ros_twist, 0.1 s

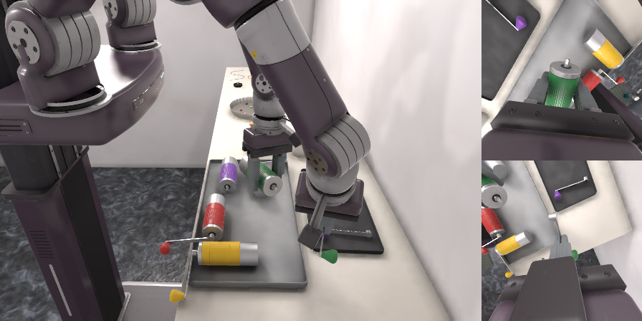R 498 -271 162, 11 40 -91, 97 -26 0, 1. L 398 -104 135, -3 -10 -99, -89 -45 8, 47. Base. Camera 372 -751 576, -4 86 -51, 100 4 -1

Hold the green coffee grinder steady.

right_twist: {linear: {x: -0.041, y: 0.254, z: -0.005}, angular: {x: 0.00, y: 0.00, z: 0.00}}
right_gripper: {position: 0.000}
left_twist: {linear: {x: 0.001, y: 0.059, z: 0.094}, angular: {x: -0.72, y: 0.58, z: 1.25}}
left_gripper: {position: 0.037}
cmd_vel: {linear: {x: 0.000, y: 0.000}, angular: {z: 0.00}}
